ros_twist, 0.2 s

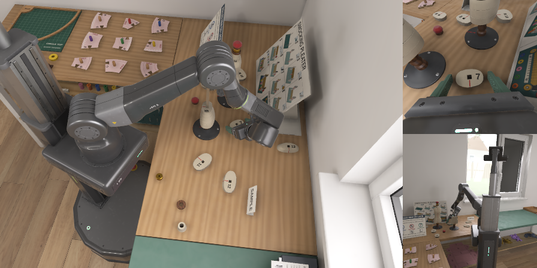R 428 396 16, -60 44 -67, 59 81 0, 82. Base. Camera 634 -337 1096, -25 48 -84, 88 47 1

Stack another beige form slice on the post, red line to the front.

twist: {linear: {x: 0.000, y: 0.000, z: 0.000}, angular: {x: 0.00, y: 0.00, z: 0.00}}
gripper: {position: 0.050}
cmd_vel: {linear: {x: 0.000, y: 0.000}, angular: {z: 0.00}}
